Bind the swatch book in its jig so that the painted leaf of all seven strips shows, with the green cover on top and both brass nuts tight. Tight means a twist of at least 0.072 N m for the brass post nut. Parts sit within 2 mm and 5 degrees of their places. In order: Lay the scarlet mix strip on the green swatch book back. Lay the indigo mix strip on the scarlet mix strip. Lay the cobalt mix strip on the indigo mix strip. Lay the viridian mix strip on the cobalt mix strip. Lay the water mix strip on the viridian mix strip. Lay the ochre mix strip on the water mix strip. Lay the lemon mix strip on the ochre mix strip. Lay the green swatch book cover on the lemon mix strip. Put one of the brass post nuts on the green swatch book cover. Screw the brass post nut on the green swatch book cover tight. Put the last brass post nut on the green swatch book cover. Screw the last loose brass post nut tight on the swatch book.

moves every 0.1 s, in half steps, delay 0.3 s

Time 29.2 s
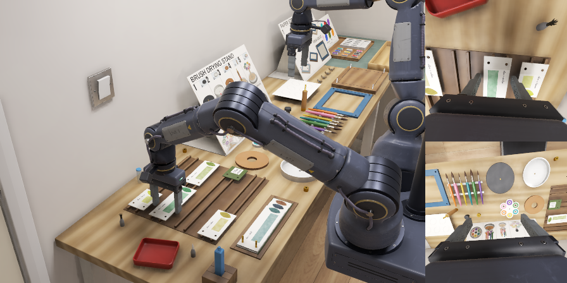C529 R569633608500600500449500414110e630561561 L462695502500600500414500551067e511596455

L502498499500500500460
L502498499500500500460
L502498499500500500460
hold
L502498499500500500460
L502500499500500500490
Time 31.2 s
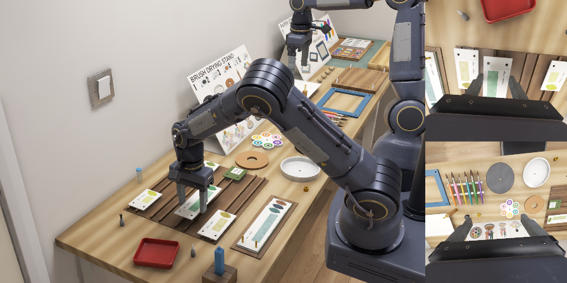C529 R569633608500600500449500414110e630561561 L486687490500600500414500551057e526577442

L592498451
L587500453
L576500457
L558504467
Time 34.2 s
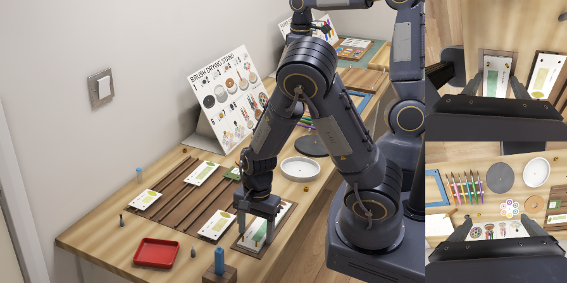C529 R569633608500600500449500414110e630561561 L522694471500600500414500551067e539568434

L469480564
L461490582
L456496590
L455500593500498500500
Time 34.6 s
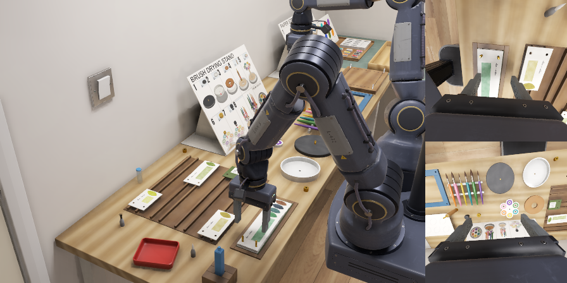C529 R569633608500600500449500414110e630561561 L519690477500600500414500551067e540567435

L453498594
L455498593
L453498594
L454500591
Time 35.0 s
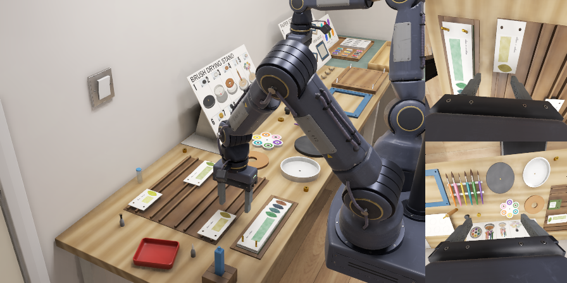C529 R569633608500600500449500414110e630561561 L509689496500600500413500550067e532573445

L453500594
L453500594503498501500
L454500591
L457500588
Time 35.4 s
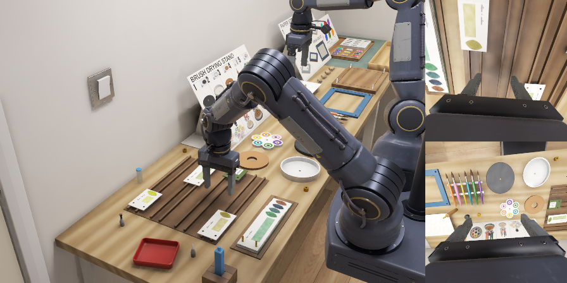C529 R569633608500600500449500414110e630561561 L498689517500600499413500550067e524581459

L460504578
L470510559
L482516535500498500500
L491512516
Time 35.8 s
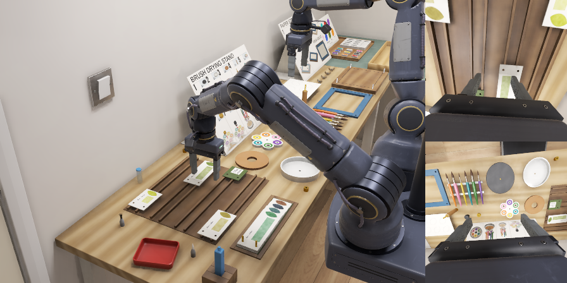C529 R569633609500600500449500414110e630561561 L488689536500600500413500549067e519591473

L497506503501500502500
L500502500
L501500497
hold
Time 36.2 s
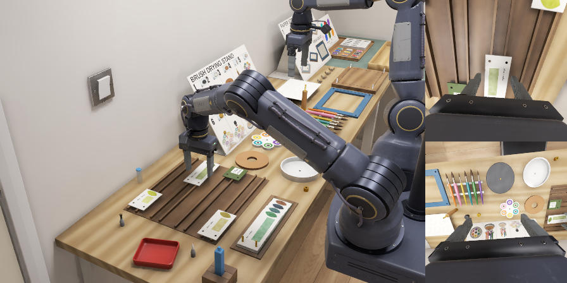C529 R569633609500600500449500414110e630561561 L484692543500600500413500549067e518600481

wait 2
L501500497
L501504497
L499510498
L499514498
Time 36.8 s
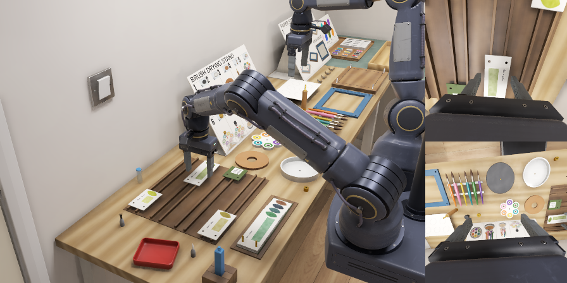C529 R569633609500600500449500414110e630561561 L484692543500600500413500549067e518599481

L499512498
L501506497
hold
hold
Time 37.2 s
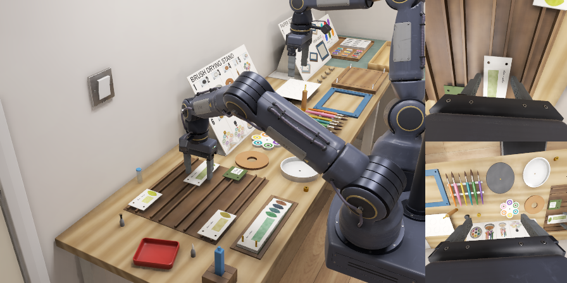C529 R569633609500600500449500414110e630561561 L484695543500600500413500549067e517601481

L502498499500500500460
L502498499500500500460
L502500499500500500460
L501500497
L501498497500500500460
L501498497500500500490
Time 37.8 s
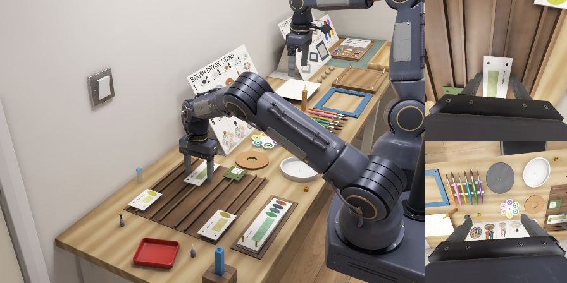C529 R569633609500600500449500414110e630561561 L484695543500600500413500549067e517601481

L501498497500500500490
L501496497500500500490
L501490497
L504476494
L509464484e502478478
L519462460
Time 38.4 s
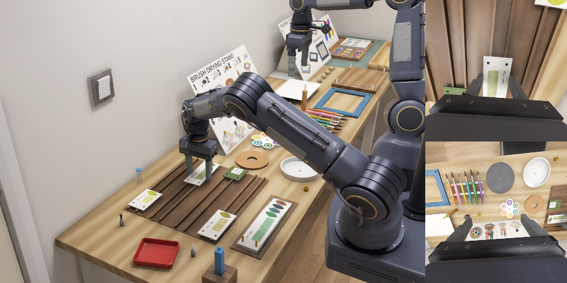C529 R569633609500600500449500414110e630561561 L484695543500600500413500549057e517601481

L531470436
L541482419
L547492406500502500500
L550498403
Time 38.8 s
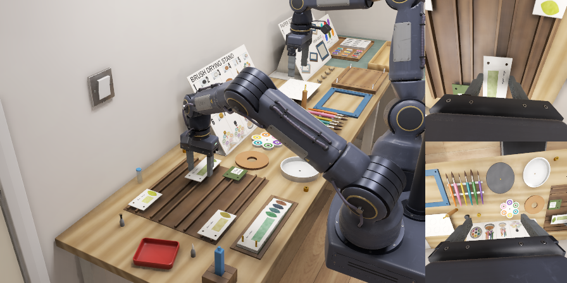C529 R569633609500600500449500414110e630561561 L487689538500600500413500549057e519592473

L550498403
L550498403
L549498401499502498500
L550500403
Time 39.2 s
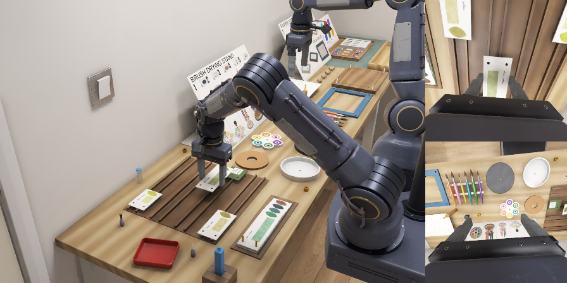C529 R569633608500600500449500414110e630561561 L496687521499600500413499549057e522583462

L550500403
L550498403
L550498403
L547500411500502500500
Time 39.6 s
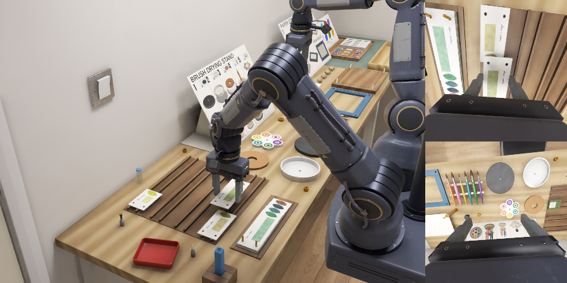C529 R569633608500600500449500414110e630561561 L507687500500600500414500550057e529574448

L541500419
L532502438
L522506457
L511508479
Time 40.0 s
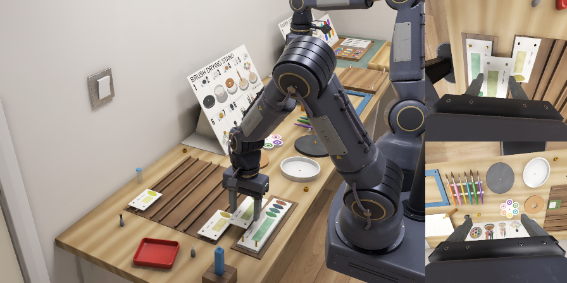C529 R569633608500600500449500414110e630561561 L517687480500600501414499551057e539568435

L505506491
L503502497
hold
hold
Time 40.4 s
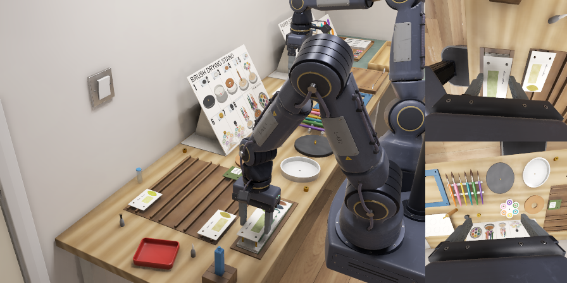C529 R569633608500600500449500414110e630561561 L522689471500600500414500551057e544566431

L502500499
L501502502
L501506502
L502506499
L502508499
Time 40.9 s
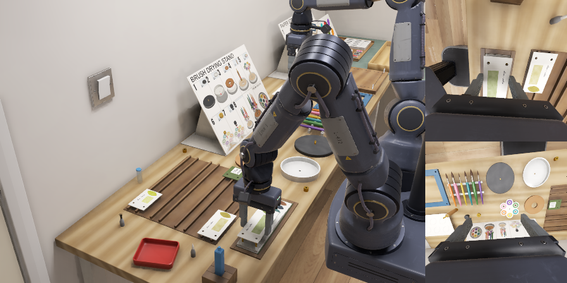C529 R569633608500600500449500414110e630561561 L522689471500600500414500551057e544566431

L502508499
L502512499
L502516499
L501516497
